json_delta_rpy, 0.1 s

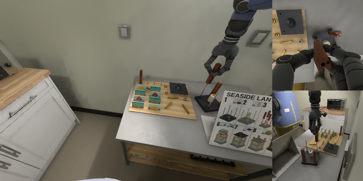R 801 -251 255, 4 -6 -100, 5 -100 6, 2, tips 0 -15 175, 15 20 179, -15 0 174. Base. Camera 135 21 611, 70 24 -68, 32 -95 0

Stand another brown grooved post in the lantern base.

{"arm": {"position": {"x": 0.0, "y": -0.2, "z": -1.7}, "grip": 0.00}}
